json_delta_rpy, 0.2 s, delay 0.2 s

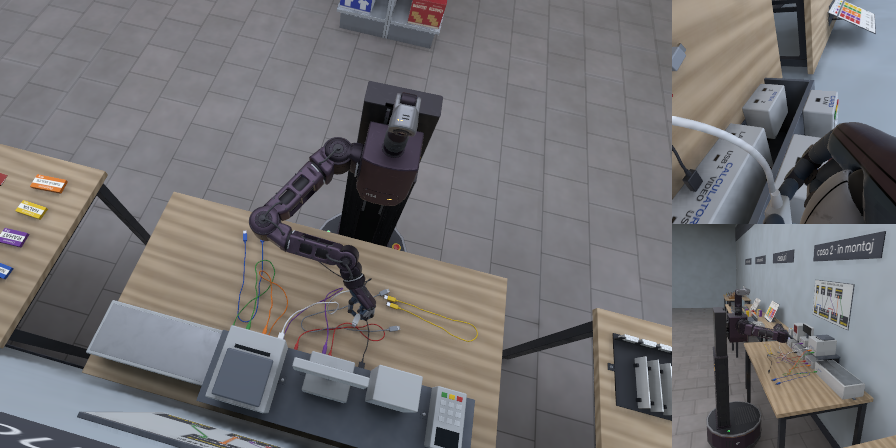R 517 9 998, 70 -14 -70, 19 98 0, 6, tips 15 24 92, 15 48 94, 5 38 53, -9 36 47, -18 35 43. Base. Camera 800 -71 2210, -43 -4 -90, -22 97 6

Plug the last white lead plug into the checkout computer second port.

{"arm": {"position": {"x": 26.1, "y": -3.9, "z": -41.9}, "rotation": {"roll": 0.2, "pitch": 0.2, "yaw": 2.8}, "grip": 0.00}}
